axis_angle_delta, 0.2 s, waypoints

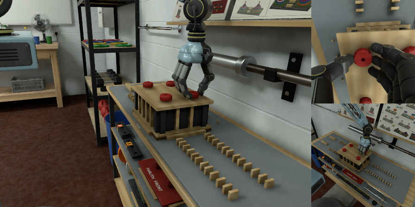R 677 -150 160, 1 2 -100, -98 21 -1, 37, tips 0 -31 176, 30 24 177, 0 29 178, -30 23 177. Camera 180 -799 389, 44 83 -33, 89 -47 1

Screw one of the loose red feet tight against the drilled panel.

position: -0.1 0.0 -0.1; rotation: -0.01 0.01 -1.00 14.7; gripper: 2.2; thumb: 0.0 0.1 0.0; index: 0.0 -0.1 0.0; middle: 0.0 -0.1 0.0; ring: 0.0 -0.1 0.0
